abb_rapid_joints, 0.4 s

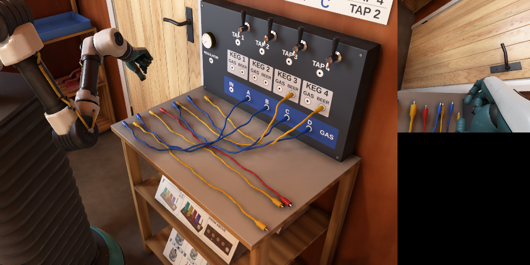R joints -4 18 131 0 -82 -18, 406 -341 164, 14 -47 -87, 96 29 0, 14, tips 17 26 107, 17 67 108, 7 43 74, -10 40 66, -21 39 59. Torso joints 382. Base. Camera -680 -861 754, 78 24 -58, 27 -96 -4
MoveAbsJ [-3.8,18.3,130.8,0.3,-82.5,-18.0], vmax, fine, tool0;
g_MoveTo 14.0;
Set_thumb [17.1,26.3,106.6];
Set_index [17.2,67.5,107.9];
Set_middle [6.6,43.2,73.8];
Set_ring [-9.8,40.3,66.1];
Set_little [-21.2,39.2,59.3];
Set_torso [381.8];
Set_base [0.0,0.0,0.0];

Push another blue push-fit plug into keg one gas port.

MoveAbsJ [-4.8,18.3,131.2,0.1,-83.1,-14.0], vmax, fine, tool0;
g_MoveTo 14.2;
Set_thumb [17.0,26.3,106.6];
Set_index [17.4,68.1,107.7];
Set_middle [6.6,44.0,73.0];
Set_ring [-9.9,40.4,65.7];
Set_little [-20.9,39.2,58.6];
